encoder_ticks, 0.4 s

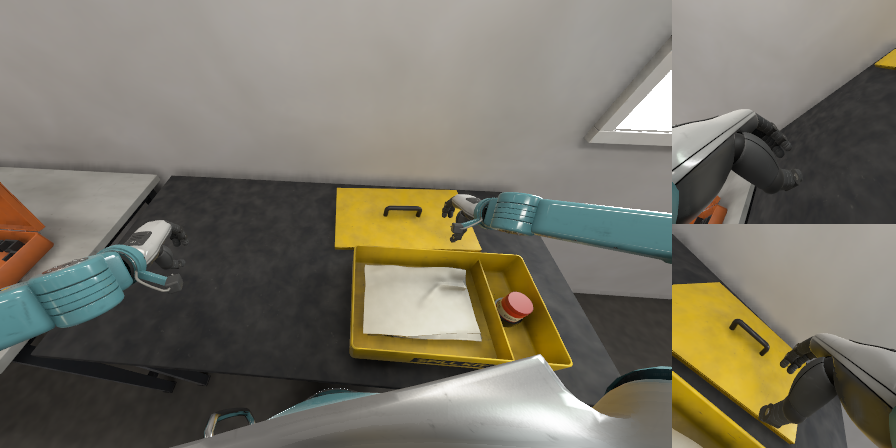R joints 54 77 -79 113 25 -49 78, 457 -399 128, 10 -1 -100, 97 -23 10, 64, tips 15 7 124, 21 86 125, 4 86 125. L joints 61 67 -84 130 10 -64 83, 462 257 194, 29 0 -96, -96 0 -29, 31, tips 15 -24 124, 21 -70 125, 4 -70 125. Torso joints 403. Base. Head -11 50. Camera 114 -15 635, 62 -13 -77, -20 -98 0
2661,2922,1145,3334,2329,1496,2936,64,15,7,124,21,86,125,4,86,125,2741,2812,1098,3532,2164,1320,2990,31,15,-24,124,21,-70,125,4,-70,125,403,0,0,2048,1918,2622

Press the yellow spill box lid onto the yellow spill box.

2764,2706,1144,3105,2446,1410,2854,63,15,7,124,21,86,125,4,87,125,2740,2812,1097,3531,2163,1321,2991,31,16,-24,124,21,-69,125,4,-69,125,403,0,0,2048,1918,2622
